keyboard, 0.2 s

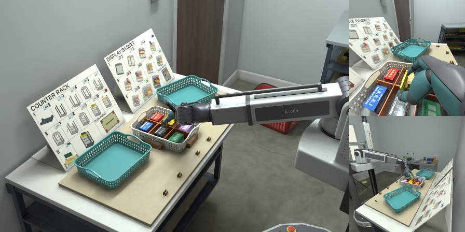R -21 1041 1508, -59 73 33, 48 -1 88, 23, tips 15 16 122, 15 75 123, 7 32 70, -8 29 64, -17 31 56. Base. Camera 1139, 1 56 83, 100 -1 0

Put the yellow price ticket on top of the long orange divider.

> f3 x15
